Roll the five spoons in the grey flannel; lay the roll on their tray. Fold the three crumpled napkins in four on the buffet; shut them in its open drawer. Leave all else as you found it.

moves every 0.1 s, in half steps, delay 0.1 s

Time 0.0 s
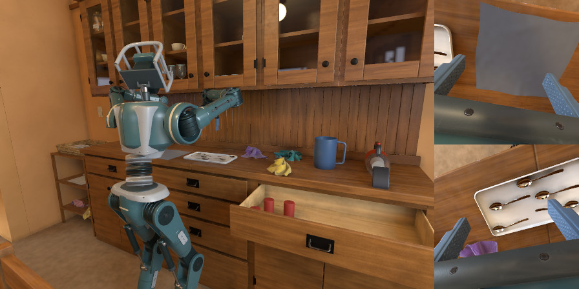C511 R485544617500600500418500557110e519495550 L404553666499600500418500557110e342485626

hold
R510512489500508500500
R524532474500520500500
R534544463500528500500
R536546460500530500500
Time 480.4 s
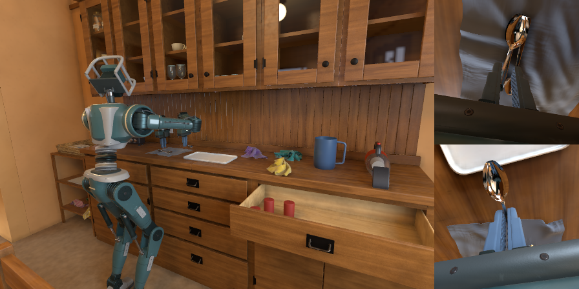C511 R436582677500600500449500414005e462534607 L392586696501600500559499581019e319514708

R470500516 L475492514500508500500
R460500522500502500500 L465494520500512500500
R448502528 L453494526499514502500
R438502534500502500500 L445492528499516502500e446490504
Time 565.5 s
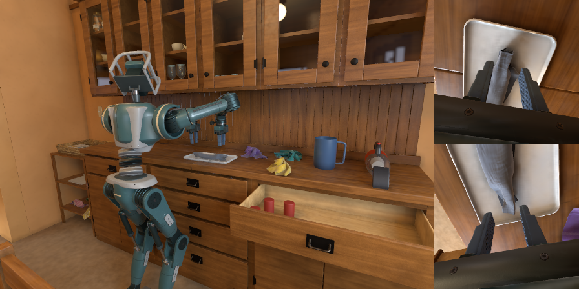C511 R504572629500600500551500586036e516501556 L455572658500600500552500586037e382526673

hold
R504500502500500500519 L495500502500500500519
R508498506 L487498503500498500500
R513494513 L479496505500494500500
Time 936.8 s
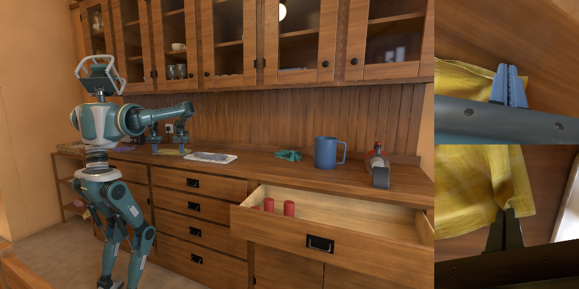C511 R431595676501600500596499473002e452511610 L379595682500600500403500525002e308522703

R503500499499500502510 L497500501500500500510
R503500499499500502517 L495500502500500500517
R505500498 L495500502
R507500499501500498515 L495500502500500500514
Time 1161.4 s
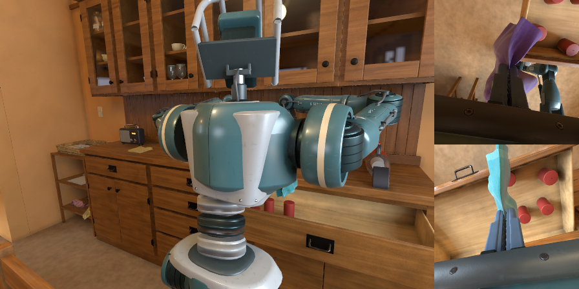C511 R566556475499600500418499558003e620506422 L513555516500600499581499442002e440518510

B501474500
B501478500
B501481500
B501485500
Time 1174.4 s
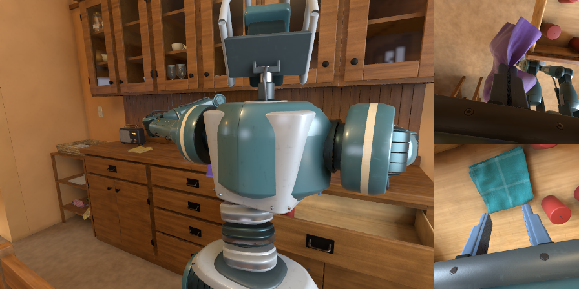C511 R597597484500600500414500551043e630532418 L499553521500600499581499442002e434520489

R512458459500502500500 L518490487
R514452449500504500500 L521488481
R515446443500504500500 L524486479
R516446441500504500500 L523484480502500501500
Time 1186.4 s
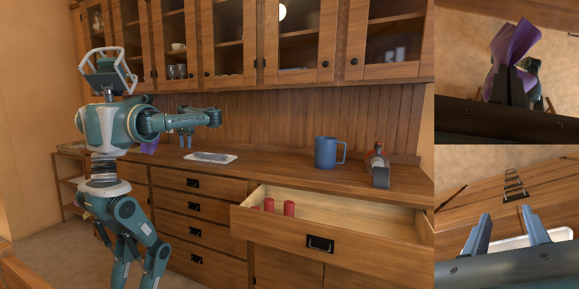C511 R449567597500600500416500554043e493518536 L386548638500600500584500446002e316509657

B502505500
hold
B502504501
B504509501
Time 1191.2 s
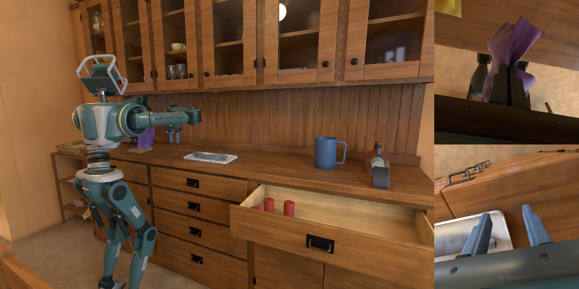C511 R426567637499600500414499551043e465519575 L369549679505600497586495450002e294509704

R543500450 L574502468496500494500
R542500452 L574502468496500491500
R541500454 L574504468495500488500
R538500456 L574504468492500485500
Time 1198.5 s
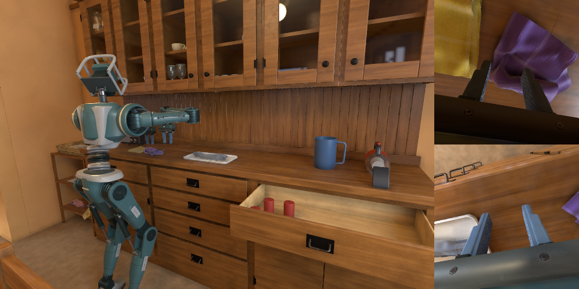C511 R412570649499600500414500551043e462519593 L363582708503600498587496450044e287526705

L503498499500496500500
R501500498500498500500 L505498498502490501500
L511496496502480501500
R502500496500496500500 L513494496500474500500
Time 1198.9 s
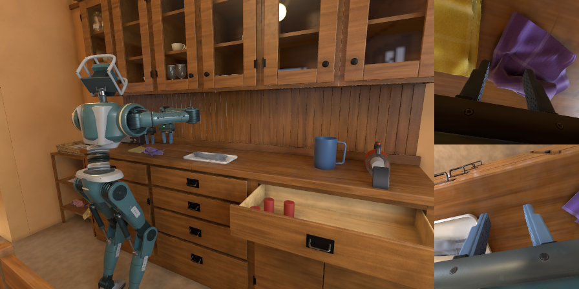C511 R412570649500600500413500550047e462519593 L364581708503600498588497453048e287526705

R502500496500494500500 L518492496500470500500
R502500496500494500500 L518492496501466503500
R503500495500496500500 L519492494501464503500
R503500495500496500500 L519492494499464502500
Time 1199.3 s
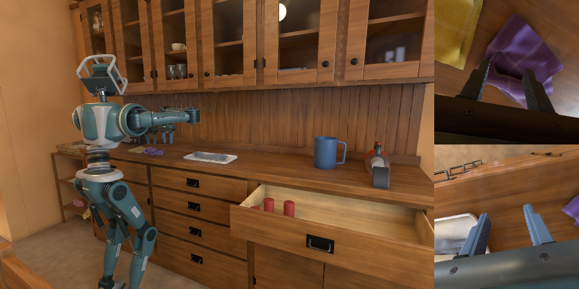C511 R412570648500600500412500547047e462519592 L367580707502600500596498474048e291526705

R502500496500494500500 L519492494499466502500
R502500496500494500500 L519492494501466503500
R502500496500496500500 L519492494502466501500e521488499
R503500495500496500500 L519492494500466500500
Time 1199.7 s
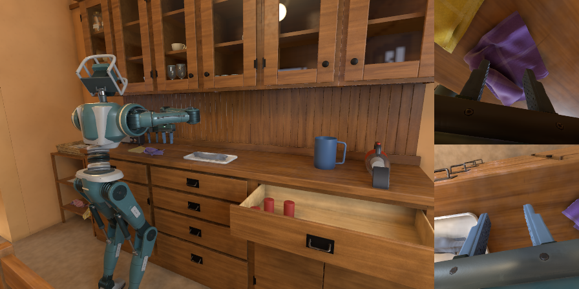C511 R412570647500600500410500544047e462519591 L371578706500600500600500500048e296525704

R502500496500494500500 L517494493500466500500
R501500498500492500500 L519496494500464500500
R501502498500492500500 L519500494500464500500
R502502496500492500500 L517502493500466500500
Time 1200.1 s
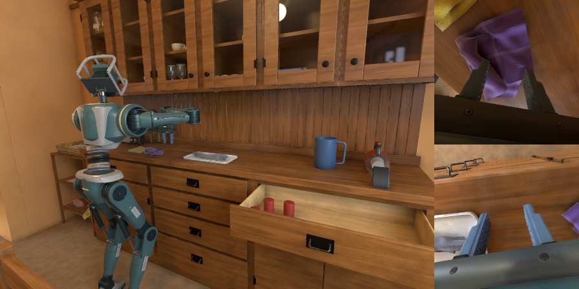C511 R413570646500600500408500540047e462520590 L375577704500600501596500526048e300524704

R502502496500492500500 L518500491500466500500
R499502497500492500500 L518500491500466500500
R499502497500494500500 L519500494500466500500
R501502498500492500500e502494496 L519500494500466500500
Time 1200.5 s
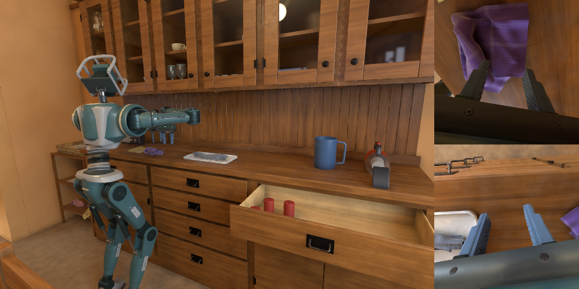C511 R413570646500600500406500534047e463520590 L379577703500600501586500551048e304524703

R502502496500492500500 L517500493500464500500
R502504496500492500500 L518500491500464500500
R499504497498494499500 L515502492498468499500
R500500500500494500500 L516500495498472499500
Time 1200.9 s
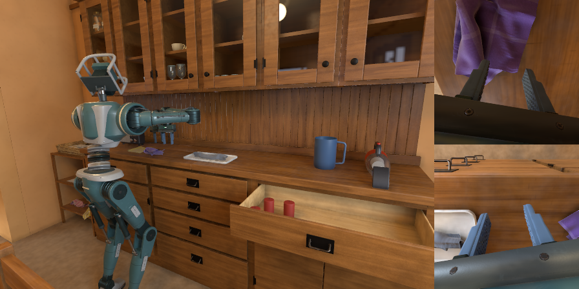C511 R413571645500600500404500529047e463520589 L383577701500600501570500572048e308524702

R501500498500494500500 L512500495500478500500
L507500495500486500500
hold
hold
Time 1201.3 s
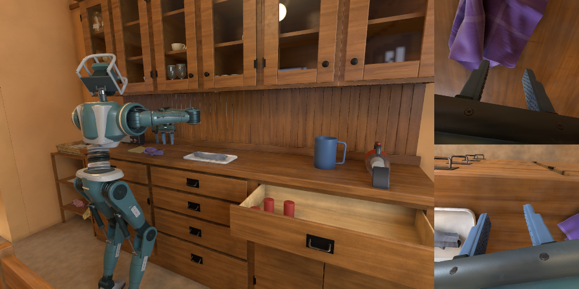C511 R413571645500600500403500525047e463520589 L386577700500600500557500582048e311524702

hold
L503504499500502500493
L504512497500504500500
L505522494500506500493
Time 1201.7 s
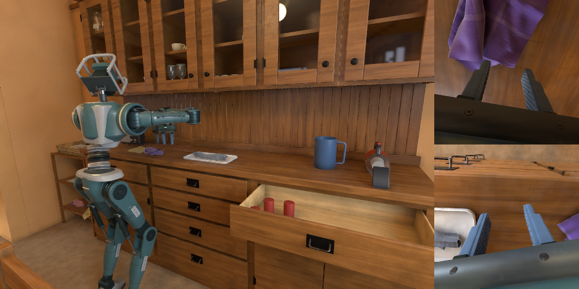C511 R413571645500600500403500525047e463520589 L386578700500600500557500582041e311524702

L506528492500508500496
L507534490500512500500
L507538490500512500500
L507532490501510498500
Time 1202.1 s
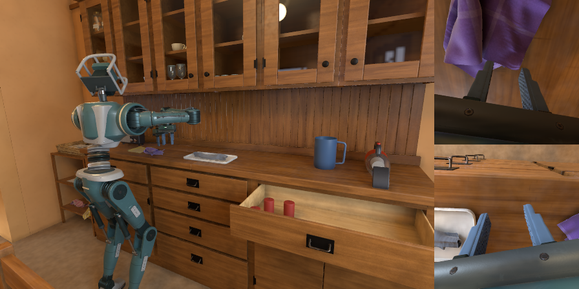C511 R413571645500600500403500525047e463520589 L387584698500600500563500578037e312527701

L505526494501508498500
L502522496500504500500
L501520498
L500520500
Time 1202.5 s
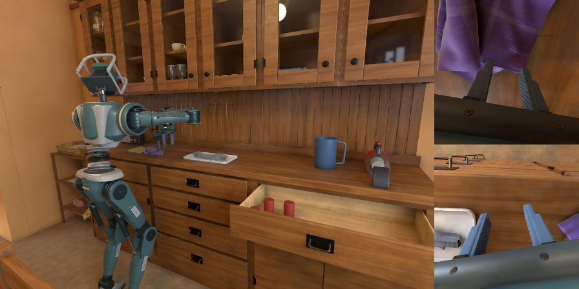C511 R413571645500600500403500525047e463520589 L388590697500600500566500575037e313531700

L500520500
L500518500
L500518500
L500516500
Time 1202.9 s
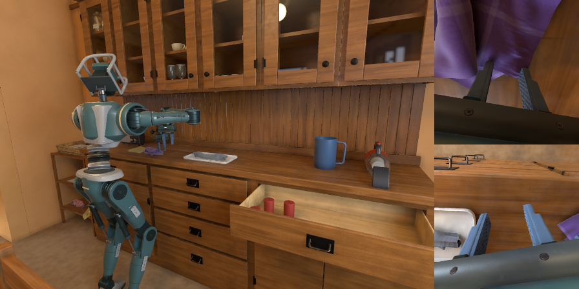C511 R413571645500600500403500525047e463520589 L388594697500600500566500575037e313533700

L500514500
hold
hold
hold
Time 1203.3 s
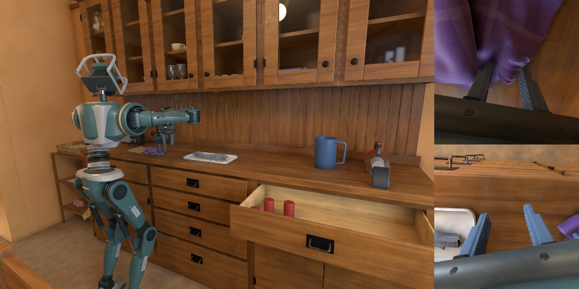C511 R413571645500600500403500525047e463520589 L388596696500600500566500575037e313534700

hold
hold
L499502502
L499504502
L500504500
hold
L500504500
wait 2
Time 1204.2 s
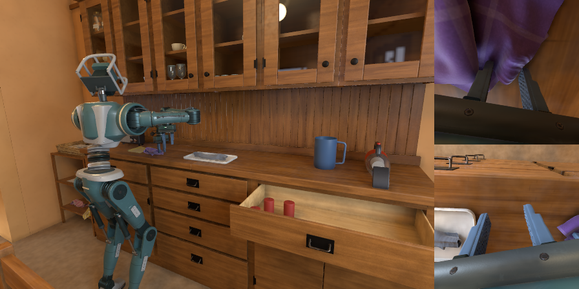C511 R413571645500600500403500525047e463520589 L388597697500600500566500575037e313535699

L500504500500500500494
hold
hold
hold
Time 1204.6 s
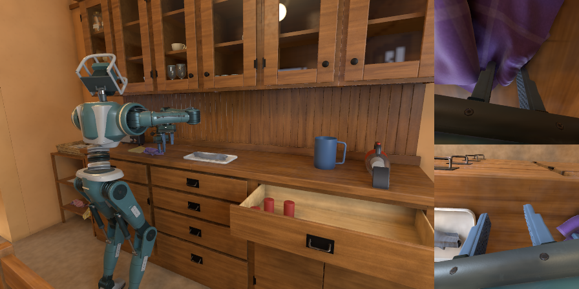C511 R413571645500600500403500525047e463520589 L388597696500600500566500575031e313535699

L502504501500500500494
hold
hold
hold
L500504500501500498496
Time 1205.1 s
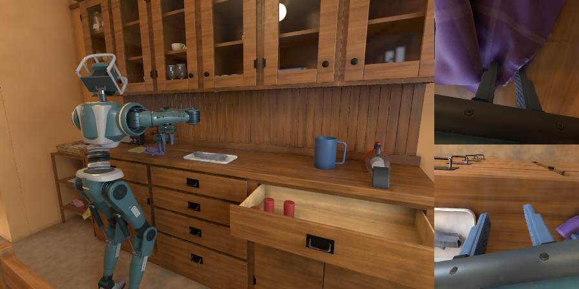C511 R413571645500600500403500525047e463520589 L388597696500600500566500575025e314535699

hold
hold
hold
L499504502500500500495
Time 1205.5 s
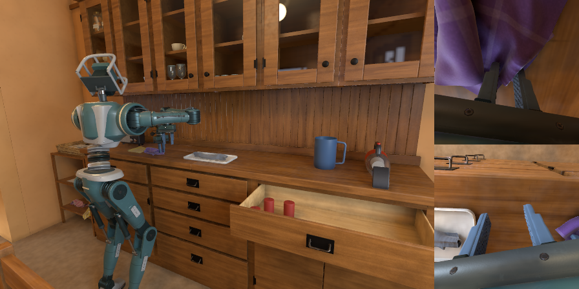C511 R413571645500600500403500525047e463520589 L388597696500600500566500575021e313535699

hold
hold
hold
L501504503500500500495
hold
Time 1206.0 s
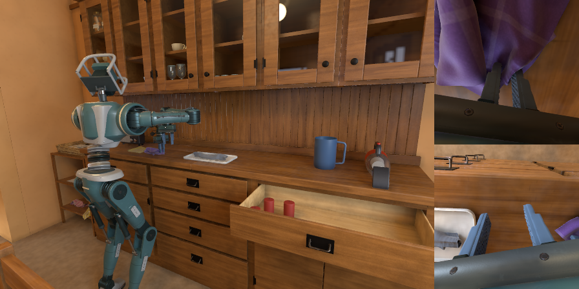C511 R413571645500600500403500525047e463520589 L388597696500600500566500575012e313535699

L500504500
hold
L500504500502500501496
hold
L500504500500500500503
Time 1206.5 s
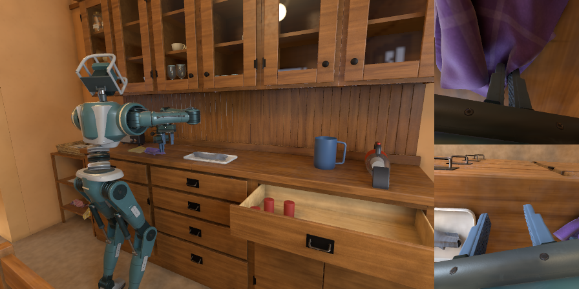C511 R413571645500600500403500525047e463520589 L388597697500600500566500575006e314535699

hold
L500504500500500500497
hold
hold
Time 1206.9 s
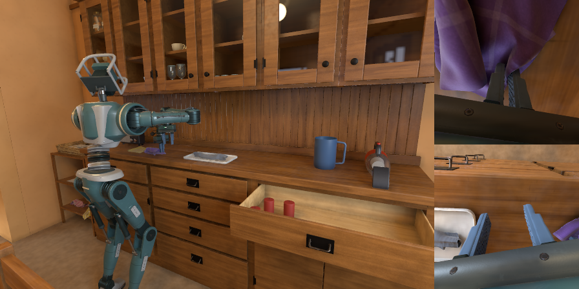C511 R413571645500600500403500525047e463520589 L388597697500600501566500575008e314535699

L500506500500500500497
hold
L498504499
L498504499498500499504
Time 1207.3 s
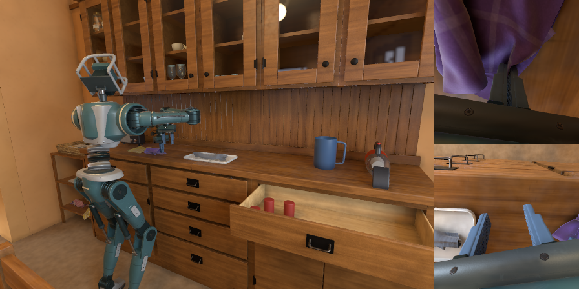C511 R413571645500600500403500525047e463520589 L388597697500600501566499575002e314535699

hold
hold
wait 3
R498502504500498500496 L500500500
R495504506 L500494500
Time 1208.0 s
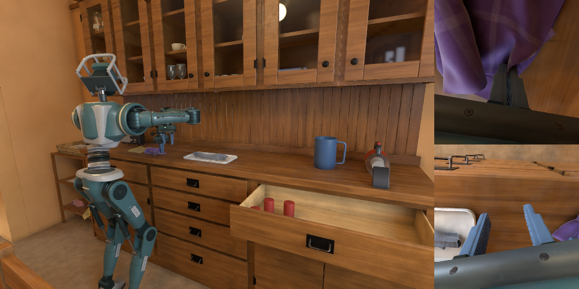C511 R413571645500600500403500525047e463520589 L388597697501600500566499575002e313535699

R493506510500496500500 L500484500
R493508514500494500500 L498476499
R489510521500494500500 L494478504500496500500
R486512529500494500500 L487484509500492500500
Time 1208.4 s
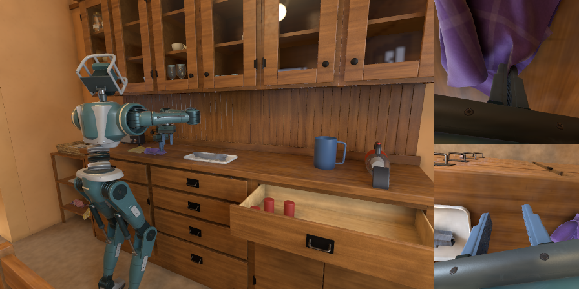C511 R412572647500600500402500521043e462520591 L388593697500600500566500575002e313533700

R480516535500494500500 L480484512500488500500
R478518540500492500500 L475482514500486500500
R476520544500492500500 L472482515499484502500
R477520546502492501500 L474482516499482502500
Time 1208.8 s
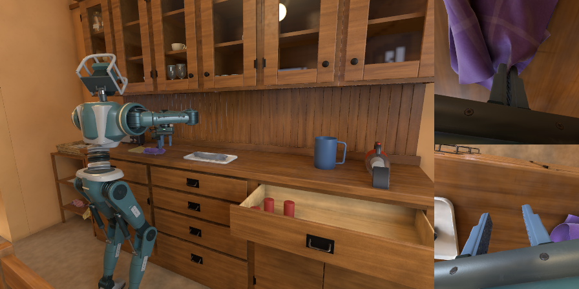C511 R407576655500600499401500516043e459522599 L383590699500600500559500581002e309532701

R477520546502492501500 L474482516500482500500
R476520544501492498500 L472484515500484500500
R474520543501492498500 L474488516499482502500
R471518544500490500500 L476488517499480502500
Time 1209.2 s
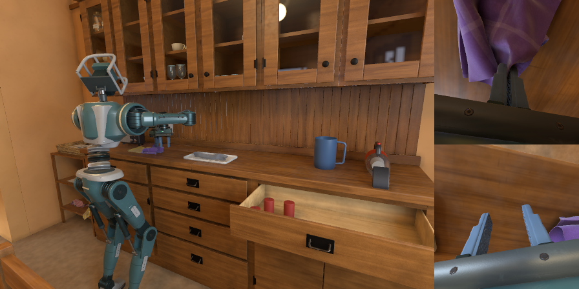C511 R402580665501600500401501510043e454524609 L378586703500600500547500588002e303530703

R473518545500490500500 L477488515500482500500
R475516541502492501500 L475490514500482500500
R478514536502494501500 L478492513500484500500
R480512530500494500500 L484492510500486500500
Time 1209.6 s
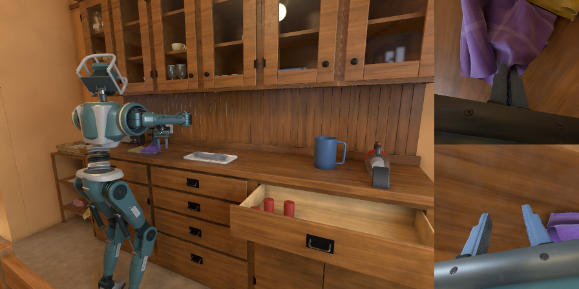C511 R396584674500600500400500503043e448526618 L372584706500600500534500594002e298529704

R485510521500496500500 L487494507502490501500
R491506513 L491496504500494500500
R497502505500498500500 L497498501500498500500
L500500500
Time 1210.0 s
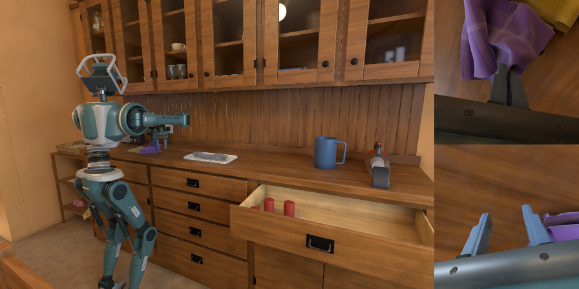C511 R394586679500600500400500501043e444527623 L370582708500600500528500596002e295529704

R500500500
hold
hold
hold
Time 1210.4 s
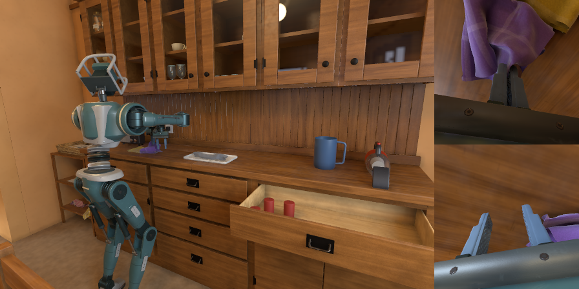C511 R394586679500600500400500500043e443527623 L370583708500600500529500596002e295529704

hold
R503498495502502501500 L501498498
R507494490 L503494495500498500500e502490501
R512490481500504500500 L507488490500496500500
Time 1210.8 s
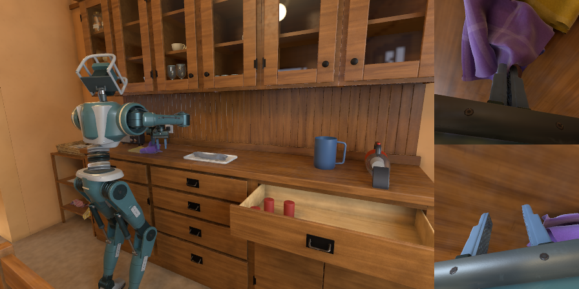C511 R394585678500600500400500501043e444527622 L370582708500600500528500596002e295529704

R516484472500508500500 L509484487500494500500
R522480464500508500500 L509478482500494500500
R529476456500510500500 L511474479500492500500
R531474453500512500500 L512472477500492500500
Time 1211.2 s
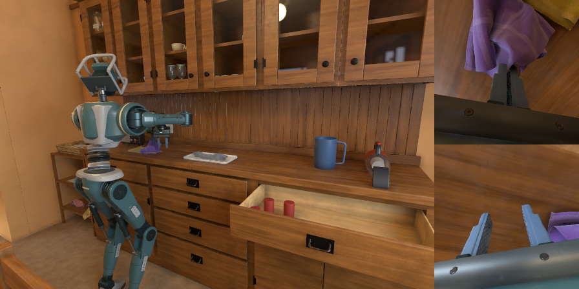C511 R398582671500600501400500506043e448526617 L372578704500600500524500597002e297527704

R531474453500512500500 L513472478498492499500
R529474452500510500500 L513472478498490499500
R529474452499510502500 L513472475500490500500
R531476453498512499500 L512466468500486500500
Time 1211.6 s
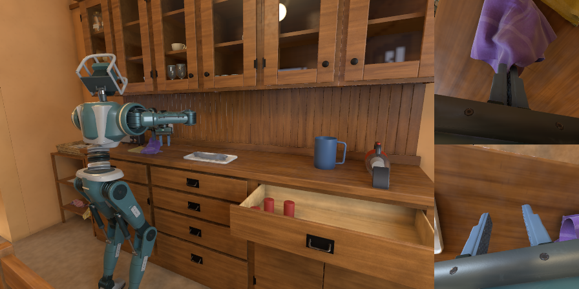C511 R405576661500600501401500515043e455523607 L375572699500600500517500598002e300524704

R531480451498514499500 L512460459500482500500
R531480451500514500500 L511456456500480500500
R532480449500512500500e522486444 L511456456500480500500
R530482450498512499500e518484442 L511456456499480502500e514488498
